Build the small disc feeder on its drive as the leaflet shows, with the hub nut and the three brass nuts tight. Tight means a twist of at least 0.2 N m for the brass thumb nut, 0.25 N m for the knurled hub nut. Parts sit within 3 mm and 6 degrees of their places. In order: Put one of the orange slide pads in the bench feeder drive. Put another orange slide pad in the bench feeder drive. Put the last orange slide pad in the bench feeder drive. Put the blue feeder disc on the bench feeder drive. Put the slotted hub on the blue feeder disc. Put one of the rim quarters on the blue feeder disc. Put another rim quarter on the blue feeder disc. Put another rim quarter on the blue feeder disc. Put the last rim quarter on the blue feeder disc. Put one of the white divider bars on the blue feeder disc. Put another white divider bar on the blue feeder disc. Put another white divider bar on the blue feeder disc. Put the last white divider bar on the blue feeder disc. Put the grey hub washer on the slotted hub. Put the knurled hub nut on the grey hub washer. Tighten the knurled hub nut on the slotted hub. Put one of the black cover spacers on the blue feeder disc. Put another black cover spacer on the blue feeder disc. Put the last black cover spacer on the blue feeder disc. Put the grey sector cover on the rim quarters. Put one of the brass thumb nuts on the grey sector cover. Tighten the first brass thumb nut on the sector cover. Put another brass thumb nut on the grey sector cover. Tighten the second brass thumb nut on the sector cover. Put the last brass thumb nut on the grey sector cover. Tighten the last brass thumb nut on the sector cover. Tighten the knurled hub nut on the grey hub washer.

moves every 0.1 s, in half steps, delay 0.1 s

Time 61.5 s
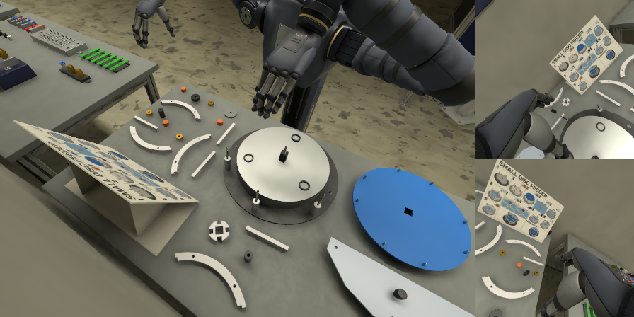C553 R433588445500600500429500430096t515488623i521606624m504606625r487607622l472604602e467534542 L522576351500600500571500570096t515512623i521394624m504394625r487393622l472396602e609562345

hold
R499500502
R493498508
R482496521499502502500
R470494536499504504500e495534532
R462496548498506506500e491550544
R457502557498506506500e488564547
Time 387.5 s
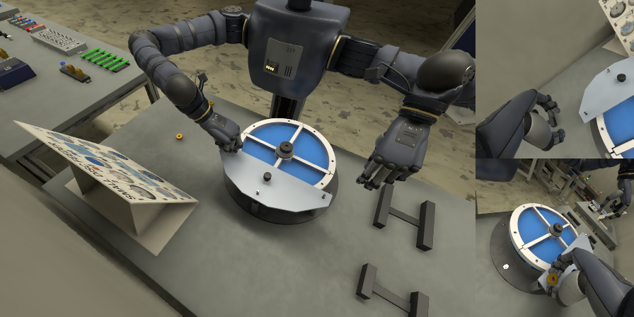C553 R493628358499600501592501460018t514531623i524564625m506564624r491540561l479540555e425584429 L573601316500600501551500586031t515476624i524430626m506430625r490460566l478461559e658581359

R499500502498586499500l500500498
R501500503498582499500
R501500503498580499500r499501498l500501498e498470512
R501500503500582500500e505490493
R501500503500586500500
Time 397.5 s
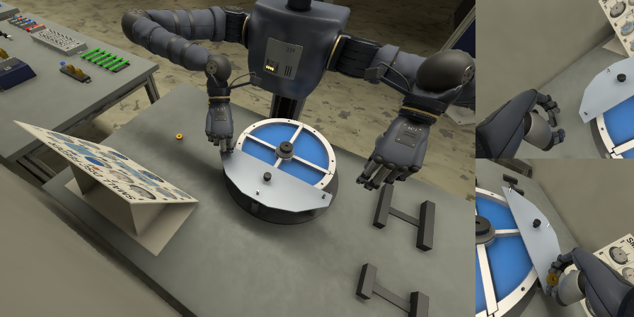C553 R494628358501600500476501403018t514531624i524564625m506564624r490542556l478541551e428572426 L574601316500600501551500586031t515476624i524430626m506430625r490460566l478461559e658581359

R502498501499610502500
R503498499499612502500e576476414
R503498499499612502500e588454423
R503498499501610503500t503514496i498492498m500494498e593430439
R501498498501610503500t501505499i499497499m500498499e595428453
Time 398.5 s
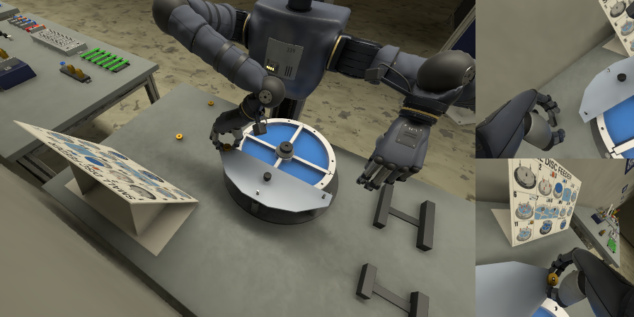C553 R494628358500600500400500509026t515527624i524567625m506568625r490542556l478542551e460554402 L573601316500600501551500586031t515476624i524430626m506430625r490460566l478461559e658581359

Rt500495500m500504500r500499503l500499503
Rr500498507l501498506
R500500500500486500500t500498500m500501500r500500504l501499504
R497500501500446500500r500500503l500500503
R497500501500408500500r500500502l500500502e457480538
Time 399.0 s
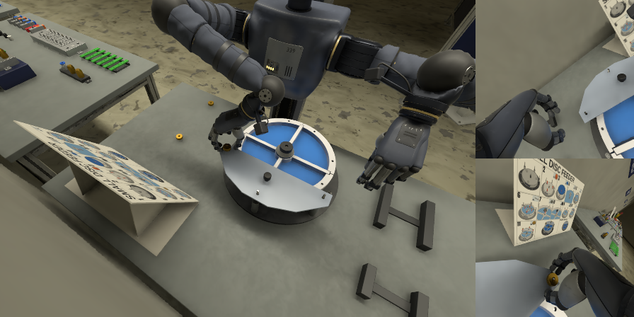C553 R494628358500600500400500492035t515522624i524572625m506572625r490541563l478539557e458553404 L574601315500600501551500586031t515476624i524430626m506430625r490460566l478461559e658581359

R499498504498392499500r500500502
R499498504498390499500r500500502
R499500502500392500500l501500501e423502569
R497500501500392500500
R497500501501390498500r500499501e423520581
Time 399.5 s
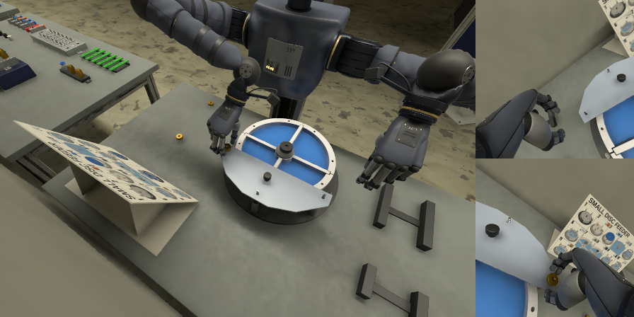C553 R494628358500600500454500411036t515521624i524572625m506572625r490541565l479539559e440552420 L574601316500600501551500586031t515476624i524430626m506430625r490460566l478461559e658581359

R497500501501394498500
R497500501499408497500e457508563
R498500499499420497500
R499498497501428498500
R499500497501432498500
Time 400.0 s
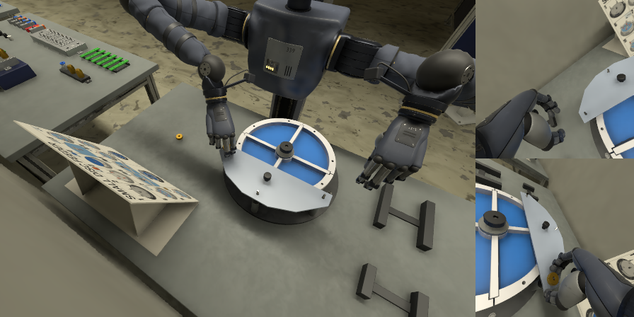C553 R494628359499600501541501409036t515521624i524572625m506572625r490540566l479539560e429556434 L574601316500600501551500586031t515476624i524430626m506430625r490460566l478461559e658581359

R499500497499432497500
R498500499498432499500e475580498
R498500499498426499500e477612488
R496502499500420500500e493618470
R496500499500412500500e511602457
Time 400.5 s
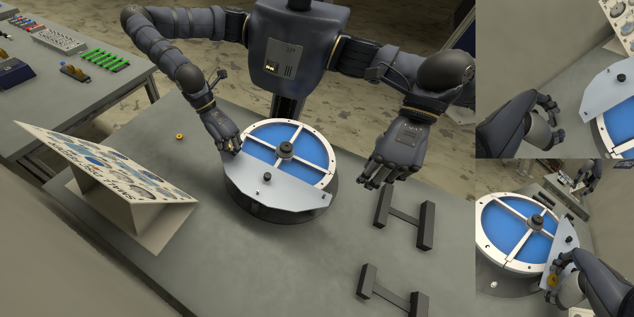C553 R493628358500600500586500449036t515521624i524572625m506572625r490540566l479539560e424578432 L573601316500600500551500586031t515476624i524430626m506430625r490460566l478461559e658581359

R499500497500400500500
R501500498500392500500t500506500i500493500m500494500
R503500499500390500500t500511500i500488500m500489500e559510415
R503500499500408500500t500508500i500492500m500492500
R501500498499450502500t501504499i499498499m500499499l500500499
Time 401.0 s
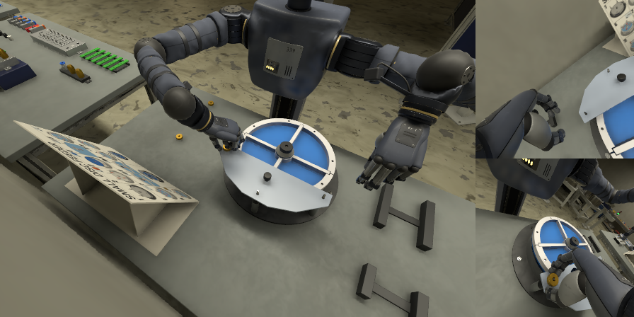C553 R494628358501600500592499538020t515529624i524564626m506564625r490540566l479539560e436588414 L574601315500600501551500586031t515476624i524430626m506430625r490460566l478461559e658581359

R498500499501504503500t501510497i498496498m500498498r500500497l500500498
R497500501501558503500t501518494i498492497m500494497l501500497e468492538
R499500502499592502500t501516495r500500497
R499500502499606502500i499490497m499492497r500500497l501501497
R499498502498606499500t502517495i499489497m499491497e455470573
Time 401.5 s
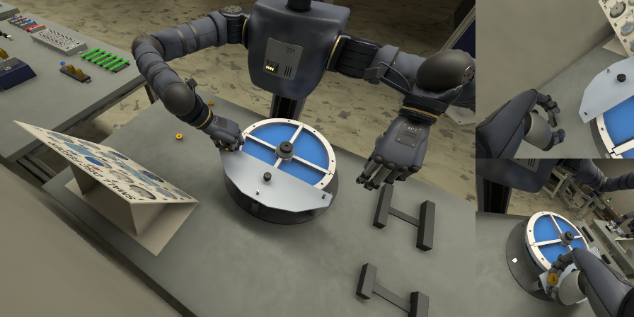C553 R493629358499600501597501478018t514531623i524564625m506564624r490540561l479540555e428586424 L573601316500600501551500586031t515476624i524430626m506430625r490460566l478461559e658581359

R501498503498598499500r500500497l500500498e468448561
R499500502498590499500i498490497r500501497l500500498
R499500502498584499500l500500498
R500500500498578499500e499452516
R500500500500576500500r500501498l500501498e508446503
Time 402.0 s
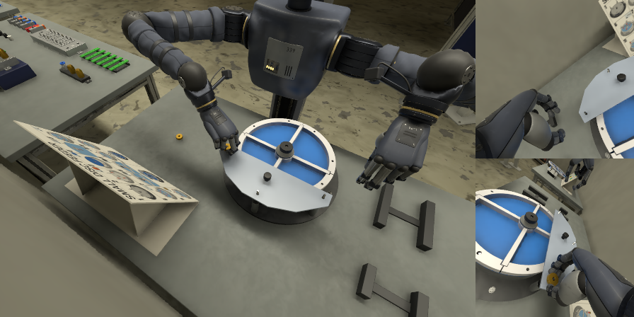C553 R494628358501600500553500415017t514531624i524563625m506564624r490541558l479540553e423574435 L574601316500600501551500586031t515476624i524430626m506430625r490460566l478461559e658581359

R500500500499580502500
R500500500499584502500
R500500500500588500500r500501499l500501499
R500500500500598500500e543474437
R500500500500606500500
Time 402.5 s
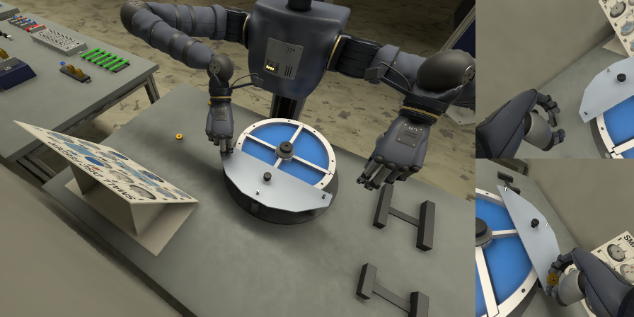C553 R494629358500600500482500402017t515531624i524563625m506564624r490542556l478542551e430565426 L573601316500600501551500586031t515476624i524430626m506430625r490460566l478461559e658581359

R500500500500610500500e569476418
R500500500500612500500
R501498498501610503500e578494423
R501500498501610503500t501512496i499494498m500495498e584478436
R500500500502610501500t500503500i500499500m500499500e584458453
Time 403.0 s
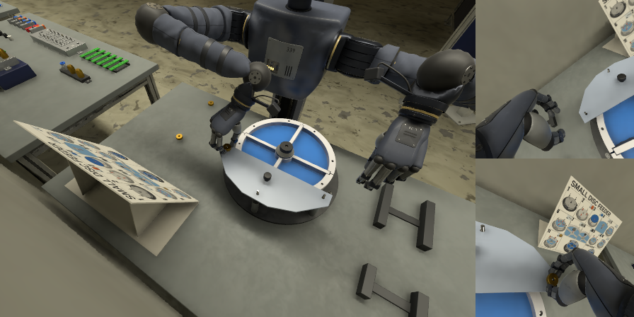C553 R494629358500600500403500474018t514530624i524563625m506564624r490542556l478542551e450561406 L573601316500600501551500586031t515476624i524430626m506430625r490460566l478461559e658581359

R500498500500596500500t500499500i500501500m500501500e574456469
R500498500500554500500t501498500i500503500m500502500
R499498502500502500500t501497500i500503500m500503500e510486501
R497500503500448500500t501495500i500505500m500505500r500500501l500500501e480482521
R497500501500410500500t500494500i500506500m500506500r500500503l500498504
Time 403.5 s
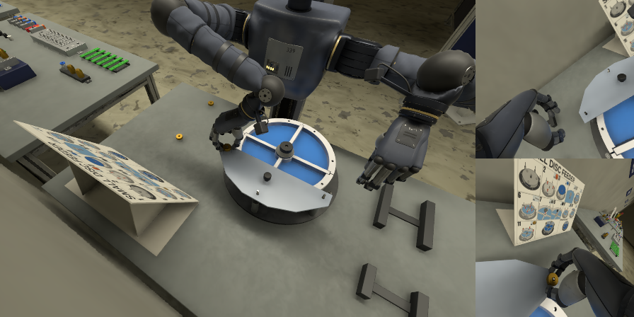C553 R494628358500600500400500491026t515527624i524568625m506569625r490542556l478542551e458554404 L573601315500600501551500586031t515476624i524430626m506430625r490460566l478461559e658581359

R499500502500394500500t500495500m500503500r500499503l500499503e432500548
R499500502500390500500i499502500r500498507l501498505
R499500502501390498500m501500500r500499505l501500503e421508570
R499500502501390498500l500500503
R499500502498390499500r500500502l500500502e425520582
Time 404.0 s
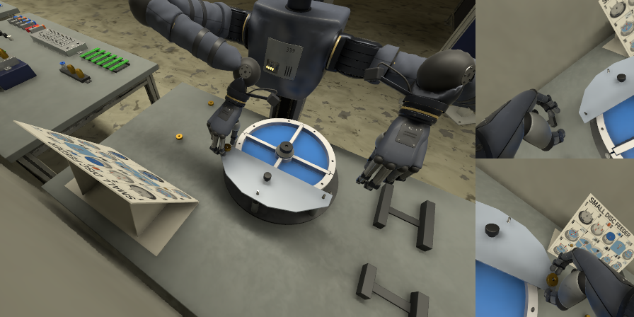C553 R494628358500600501455501411035t515522624i523572625m506572625r490541564l478540557e438555420 L573601316500600501551500586031t515476624i524430626m506430625r490460566l478461559e658581359

R497500501499394497500
R497498501499406497500r500500502l500500501
R498500499499418497500l500500501e469516546
R498500499501426498500
R499498497501430498500l501499501
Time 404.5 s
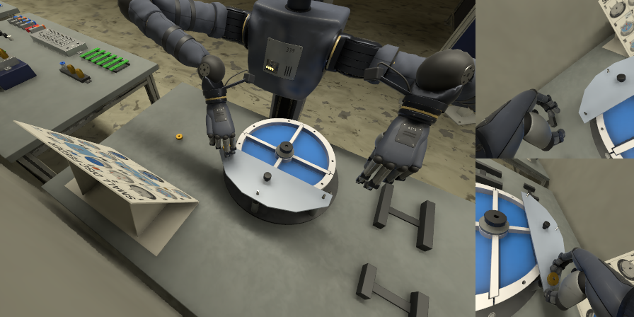C553 R494629359499600501537501407035t515522624i523572625m507572625r490541566l478540559e427560434 L573601316500600501551500586031t515476624i524430626m506430625r490460566l478461559e658581359

R499498497499430497500
R499500497499430497500e480576497
R498500499500424500500e484604484
R496502499500418500500e501608466
R499502497500408500500
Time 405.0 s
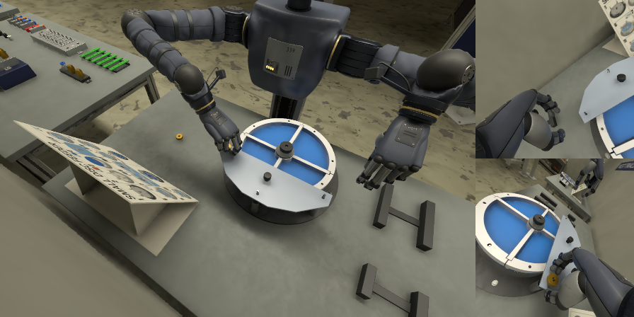C553 R493628358500600500591500459035t515522624i523572625m507572625r490541566l479539560e424580431 L573601316500600500551500586031t515476624i524430626m506430625r490460566l478461559e658581359

R501502498500398500500
R501500498500392500500t500508500i500492500m500493500
R501500498500390500500t500511500i500489500m500489500
R501498498500414500500t500501500i500499500m499500500e553502434
R501500498499458502500t501505498i500499499m499499499r500500499l500500499
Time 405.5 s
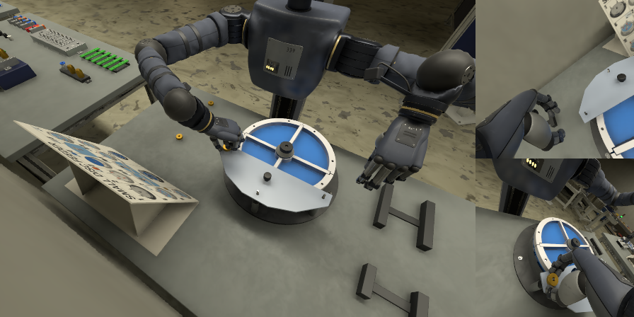C553 R494628358501600500591499540022t515528624i524566626m506565625r490541566l479539560e436588413 L574601315500600501551500586031t515476624i524430626m506430625r490460566l478461559e658581359

R500500500499488502500t501514496i499495498m500496498r500500497l500500497
Rt502521494i499489497m500489497l501500497
R499500502r500500497
R499500502501526503500r499500497l501501497
R499500502501570503500e456492553
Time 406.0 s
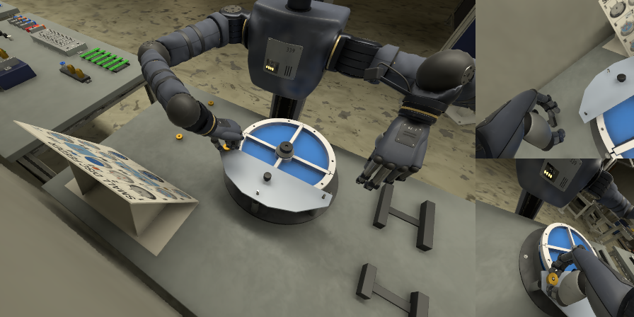C553 R493628358500600500592500539018t514531624i524565625m506564624r490540562l480539556e436588413 L574601315500600501551500586031t515476624i524430626m506430625r490460566l478461559e658581359

R499500504500600500500t503518494r500500497l500500498
R499500504498608499500r500501497l500500498
R499500504498606499500e455474575
R501500503498598499500e471440560
R501500503498590499500t504518494r500501498l500501499e489404543
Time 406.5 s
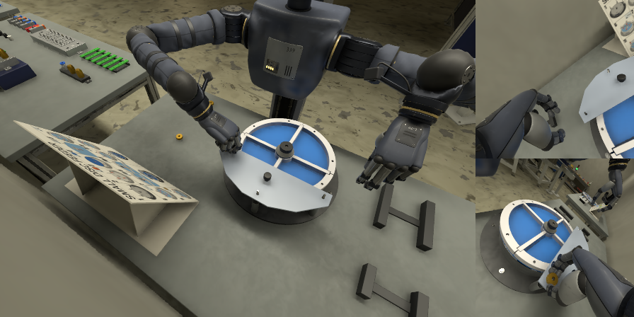C553 R493628358500600500586501449018t514531623i524564625m506564625r490541558l479540553e424580431 L573601316500600501551500586031t515476624i524430626m506430625r490460566l478461559e658581359

R501500503498582499500e500408530
R501500503500574500500
R501500503500572500500r499501499l500501499
R501502503500574500500
R502500501500578500500e525470471
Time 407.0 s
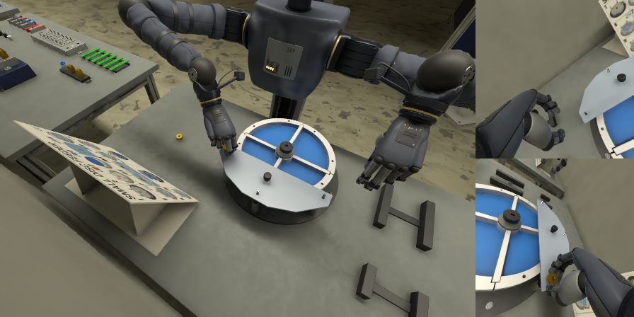C553 R493629358501600500532500405018t515532623i524565625m506564625r490543556l478541551e426563434 L573601316500600501551500586031t515476624i524430626m506430625r490460566l478461559e658581359

R502500501499582502500
R504500499499592502500
R503500499499604502500e561476422
R503500499499610502500
R503500497501612503500e580484416
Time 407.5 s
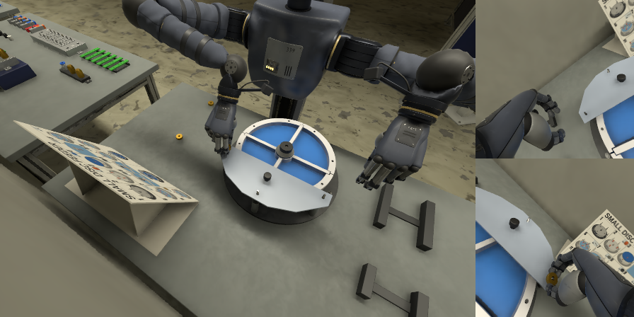C553 R494629359501600500446500416018t516532624i524565625m506564625r489543556l478542551e438558418 L573601316500600500551500586031t515476624i524430626m506430625r490460566l478461559e658581359

R501500496501612503500
R501498496501612503500t501513496i499493498m500494497e576504433
R501500496501610503500t500504499i500498499m500498499e570506444
R501500498501600503500t500499500i500501500m500501500e559504457
R501498498499558502500t501498500i500503500m500502500
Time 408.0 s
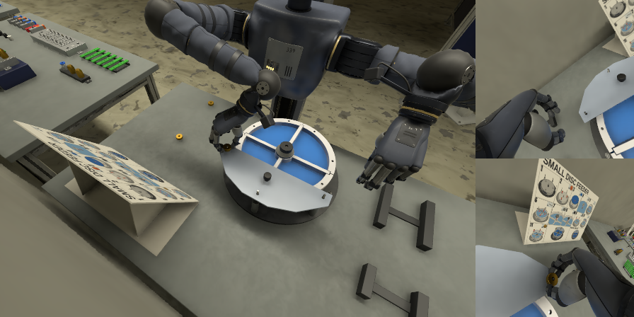C553 R494629358500600500400500505021t514529624i524566625m506565625r489543556l478542551e457558402 L574601316500600500551500586031t515476624i524430626m506430625r490460566l478461559e658581359

R500498500499508502500t501498500i500504500m500503500
R497500501500454500500t501496500i500505500m500504500
R497500501500414500500t500494500m500505500r500498504l500499504
R499498502500394500500r500499504l500499503e444480551
R499498502500390500500t500496500i499501500r500499507l501498506
